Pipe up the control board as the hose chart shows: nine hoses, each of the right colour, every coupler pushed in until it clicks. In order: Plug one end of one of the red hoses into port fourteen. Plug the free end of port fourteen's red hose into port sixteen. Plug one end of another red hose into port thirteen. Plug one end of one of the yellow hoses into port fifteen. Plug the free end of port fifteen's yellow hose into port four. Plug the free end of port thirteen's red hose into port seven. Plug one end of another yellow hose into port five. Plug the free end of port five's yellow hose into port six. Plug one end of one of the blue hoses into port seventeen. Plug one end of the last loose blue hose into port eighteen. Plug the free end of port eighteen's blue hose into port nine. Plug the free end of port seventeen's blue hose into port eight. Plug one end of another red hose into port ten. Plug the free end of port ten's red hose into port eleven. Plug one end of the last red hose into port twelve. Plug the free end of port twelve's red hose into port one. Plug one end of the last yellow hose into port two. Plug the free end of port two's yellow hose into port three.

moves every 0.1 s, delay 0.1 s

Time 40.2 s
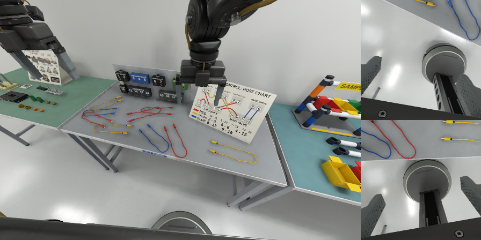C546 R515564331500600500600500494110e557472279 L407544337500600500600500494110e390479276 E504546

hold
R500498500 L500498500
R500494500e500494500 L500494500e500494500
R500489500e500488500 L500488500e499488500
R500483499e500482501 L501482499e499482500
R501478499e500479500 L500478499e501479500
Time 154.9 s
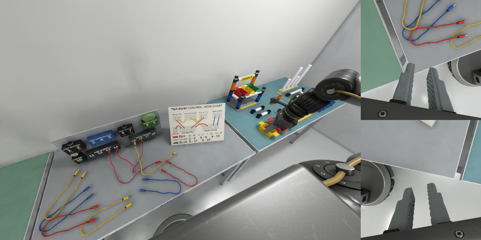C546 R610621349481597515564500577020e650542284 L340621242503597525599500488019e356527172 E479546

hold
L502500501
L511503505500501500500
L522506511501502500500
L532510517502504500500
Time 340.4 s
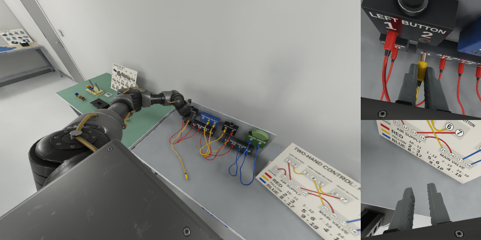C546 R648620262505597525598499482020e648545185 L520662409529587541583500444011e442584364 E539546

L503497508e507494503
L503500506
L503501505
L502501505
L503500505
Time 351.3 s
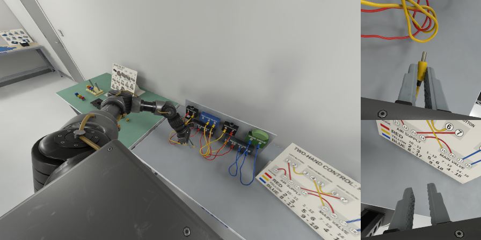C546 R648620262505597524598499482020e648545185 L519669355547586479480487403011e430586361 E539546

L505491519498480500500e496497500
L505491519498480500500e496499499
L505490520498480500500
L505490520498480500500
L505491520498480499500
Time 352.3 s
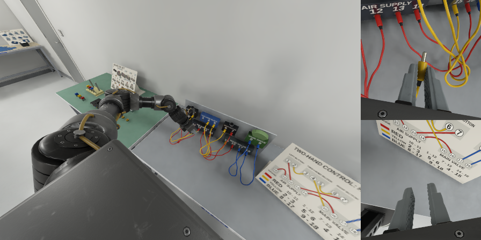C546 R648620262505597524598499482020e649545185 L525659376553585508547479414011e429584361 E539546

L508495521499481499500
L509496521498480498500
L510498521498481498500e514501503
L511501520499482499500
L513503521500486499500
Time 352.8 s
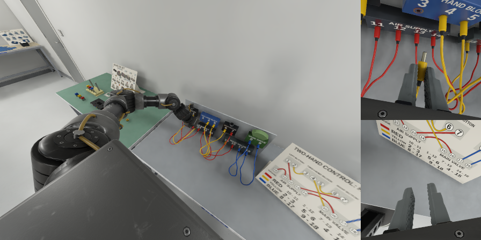C546 R648620262505597524598499482020e649545185 L530657387549584523573475436011e434585362 E539546

L514507521500491499500
L513509518500496500500
L512510514
L508506508
hold
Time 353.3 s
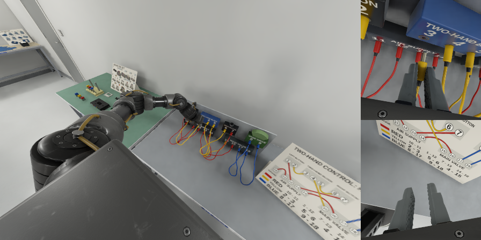C546 R648620262505597524598499482020e648545185 L536661396547584528580474445011e444588362 E539546

hold
hold
L499500500
hold
L499500501
hold
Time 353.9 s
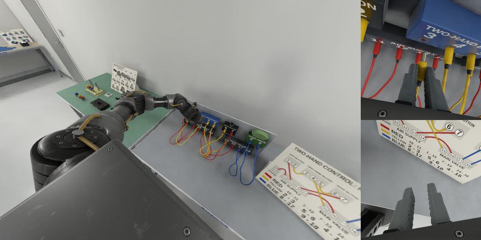C546 R648620262505597525598499482020e649545185 L536662397547584529579474445011e445588363 E539546

hold
hold
L501499504500499500500
L502498508
L503499509
L502500507
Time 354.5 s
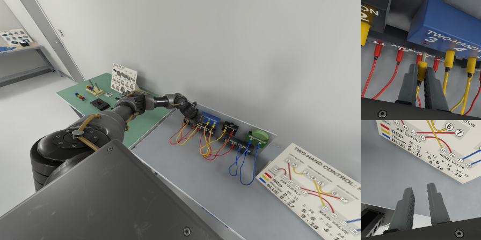C546 R648620262505597525598499482020e649545185 L537661399547584529580474446011e446588363 E539546

L503501505
L503501504
L504501505
L504500506
hold
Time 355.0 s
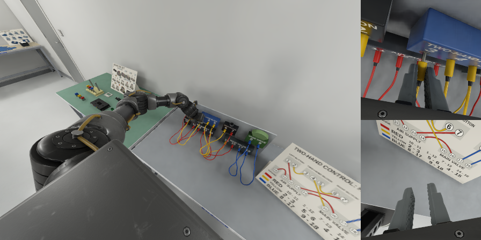C546 R648620262505597525598499482020e649545185 L538662401546584529580474446012e448588363 E539546

hold
hold
L504500506
L507500510501499499500
L508500512
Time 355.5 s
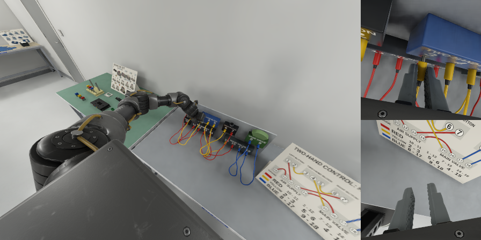C546 R648620262505597525598499482020e649545186 L539662403546584529580474445011e450588363 E539546

L508500512502499498500
L508500512
hold
L502500504501499499500
L499500499500499500500
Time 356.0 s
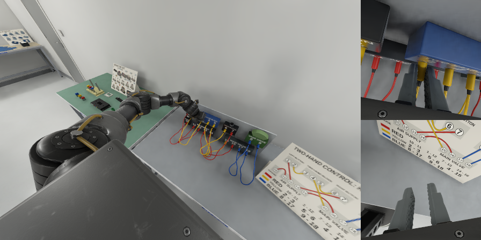C546 R648620262505597525598499482020e649545186 L541662405547584529580474446011e452588364 E539546

L498500498
hold
R499499499 L498500498
hold
R499500500
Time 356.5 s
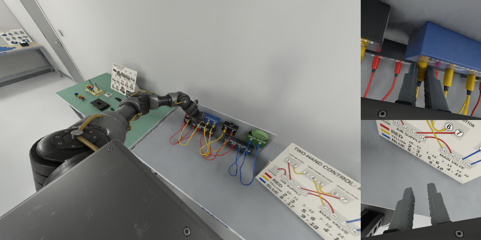C546 R648620262505597524598499482020e648545185 L540662404547583529580474446011e450588363 E539546

L498499498500500500510
L498499498500500500508
hold
hold
L498496499
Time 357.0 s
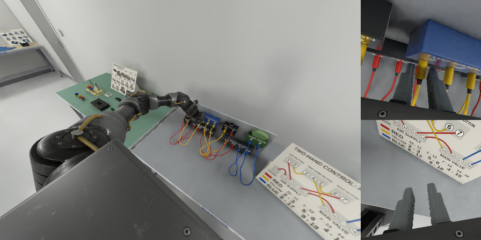C546 R648620262505597525598499482020e649545185 L539662404547583529580474446019e450589363 E539546

R501500500 L496489498e494491503
L491481497500501500500
L486475495500502501500
L479472493499504502500
R499499499 L472469493499507504500
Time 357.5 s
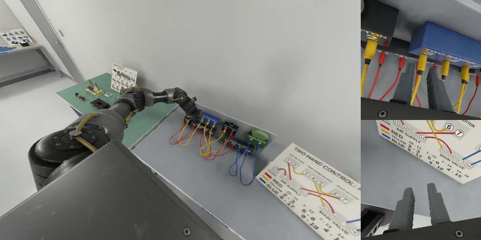C546 R648620262505597524598499482020e648545185 L535654402546584529579475445019e445584364 E539546

L466474493500511507500
L462481493500514509500
L461488493500515510540
L461491494500515510540
L461492494500515510540
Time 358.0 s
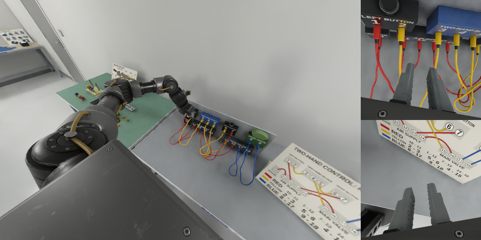C546 R648620262505597524598499482020e649545185 L517643398540589520569485429019e433574365 E539546

L461493494501515510540
L464493495502514509540
L469494496502512508540
L475494496501510507540e491488499
L481494497501508506529
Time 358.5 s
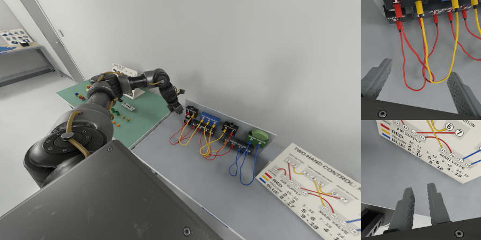C546 R648620262505597525598499482020e649545185 L499639396530594514551497414088e423568364 E539546

L488495498501505504500
L494498499
hold
hold
hold
hold
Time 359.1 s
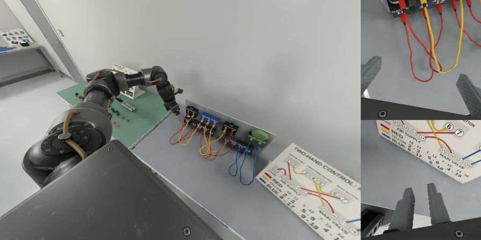C546 R648620262505597524598499482020e649545185 L494638395526596513546500411110e421565363 E539546

hold
hold
L501500499
hold
hold
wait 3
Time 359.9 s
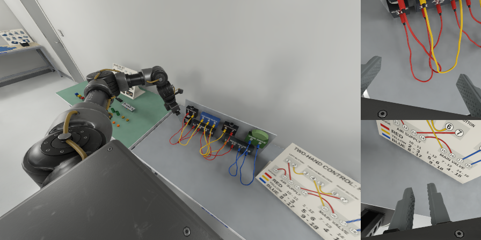C546 R648620262505597524598499482020e648545185 L495638395526596513546500411110e421565363 E539546

hold
hold
hold
hold
hold
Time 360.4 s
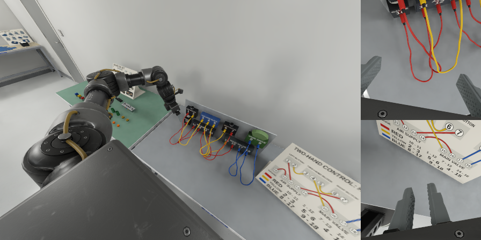C546 R648620262505597524598499482020e649545185 L495638395526596513546500411110e421565363 E539546

done
